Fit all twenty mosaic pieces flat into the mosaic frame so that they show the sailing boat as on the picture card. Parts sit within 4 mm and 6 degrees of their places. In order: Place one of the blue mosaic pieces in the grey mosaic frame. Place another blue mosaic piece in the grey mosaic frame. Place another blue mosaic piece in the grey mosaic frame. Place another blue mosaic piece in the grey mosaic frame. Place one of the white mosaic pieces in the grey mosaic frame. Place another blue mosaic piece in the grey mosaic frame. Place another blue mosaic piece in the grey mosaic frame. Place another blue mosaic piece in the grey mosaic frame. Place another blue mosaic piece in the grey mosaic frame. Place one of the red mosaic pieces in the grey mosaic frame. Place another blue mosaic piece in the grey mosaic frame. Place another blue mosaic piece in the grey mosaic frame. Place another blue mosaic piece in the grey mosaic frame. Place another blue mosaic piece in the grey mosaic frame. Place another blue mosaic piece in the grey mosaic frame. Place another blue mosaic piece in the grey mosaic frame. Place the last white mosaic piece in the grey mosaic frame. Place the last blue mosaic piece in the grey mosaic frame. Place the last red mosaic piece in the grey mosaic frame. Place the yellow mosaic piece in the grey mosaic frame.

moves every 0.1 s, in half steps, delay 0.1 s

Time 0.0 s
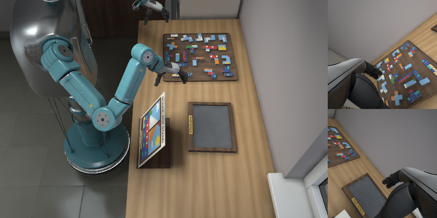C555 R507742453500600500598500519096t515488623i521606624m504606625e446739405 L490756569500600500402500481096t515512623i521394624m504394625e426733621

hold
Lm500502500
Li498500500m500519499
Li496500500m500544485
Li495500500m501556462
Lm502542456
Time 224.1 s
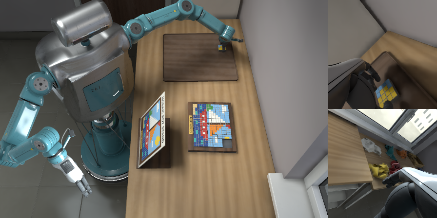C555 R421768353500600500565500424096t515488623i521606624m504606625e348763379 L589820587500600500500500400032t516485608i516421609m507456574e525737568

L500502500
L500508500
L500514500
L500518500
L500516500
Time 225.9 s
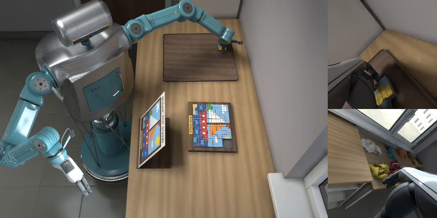C555 R421768353500600500565500424096t515488623i521606624m504606625e348763379 L589822587500600500500500400025t516481607i517426607m507456570e525738567

L498446491500494500500m500500497
L491454477500482500500
L483470447500466500500m500500497
L474480416500450500500
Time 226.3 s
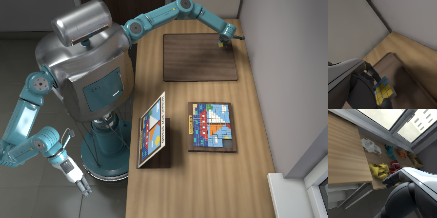C555 R421768353500600500565500424096t515488623i521606624m504606625e348763379 L587813582500600500513500401025t516481607i517426607m507456567e524735569

L467488392500438500500m500500497
L462496377500434500500
L464500371500432502500i501510497m500499498
L466502369498432502500e533522438
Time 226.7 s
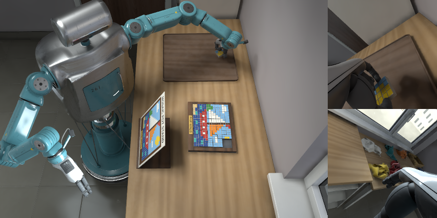C555 R421768353500600500565500424096t515488623i521606624m504606625e348763379 L580811558501600501556500417025t516481607i517426607m507456564e530740560

L470502370498432502500
L472500369500432502500
L474502369500432502500
L479502368500432502500
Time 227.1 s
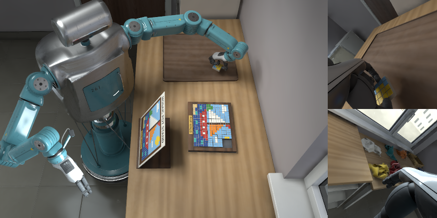C555 R421768353500600500565500424096t515488623i521606624m504606625e348763379 L574811531501600500588500453026t516481607i517426607m507455564e535745546

L481500368500432502500
L483500367498434500500
L487500368498434500500
L489502368498432500500
